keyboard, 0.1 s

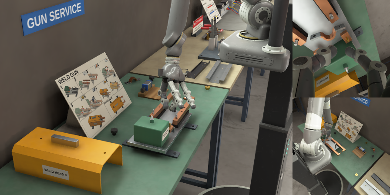R 98 688 1394, -8 93 -35, 53 -26 -81, 16, tips 0 -21 176, 30 125 157, 0 18 178, -30 125 157. Base. Camera 851, 0 42 91, 100 0 0

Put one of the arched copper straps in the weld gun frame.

> a4 f2 w1 e9 l3 x1
